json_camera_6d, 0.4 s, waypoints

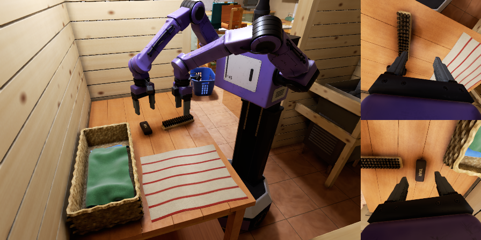R -164 -52 968, 1 84 54, -77 35 -54, 69. L 10 -53 975, 1 84 55, 45 48 -75, 69. Base. Camera 1418, 0 -84 -54
{"right": {"position": [-0.164, -0.052, 0.968], "rotation": [0.640, 0.409, -0.650, -0.768, 0.350, -0.536], "gripper": 0.069}, "left": {"position": [0.010, -0.053, 0.975], "rotation": [0.891, -0.255, 0.376, 0.455, 0.483, -0.748], "gripper": 0.069}, "base": [0.000, 0.000, 0.000]}

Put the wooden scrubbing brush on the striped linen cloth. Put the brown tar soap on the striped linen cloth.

{"right": {"position": [-0.176, -0.053, 1.000], "rotation": [0.402, 0.494, -0.771, -0.916, 0.226, -0.332], "gripper": 0.069}, "left": {"position": [0.018, -0.080, 1.046], "rotation": [0.880, -0.261, 0.398, 0.476, 0.474, -0.741], "gripper": 0.069}, "base": [0.000, 0.000, -0.001]}
